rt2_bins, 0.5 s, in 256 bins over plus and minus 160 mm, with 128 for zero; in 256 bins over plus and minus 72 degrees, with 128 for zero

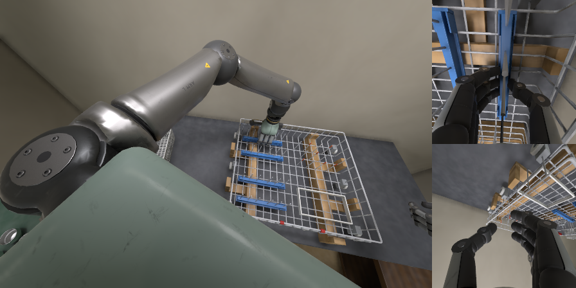R 494 -451 266, 46 45 -77, -81 57 -16, 25, tips 0 -22 145, 23 20 147, 0 21 146, -23 20 147. L 607 53 94, -4 -1 -100, 94 34 -4, 9, tips 0 14 145, 23 -14 146, 0 -13 146, -23 -12 146. Base. Camera 113 34 732, 45 29 -85, 54 -84 0

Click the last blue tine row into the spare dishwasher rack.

0 128 128 128 128 128 128 204 128 128 128 128 128 128 128 128 128 128 128 128 128 129 121 128 128 128 255 128 109 113 128 139 123 128 139 123 128 140 122 128 128 128
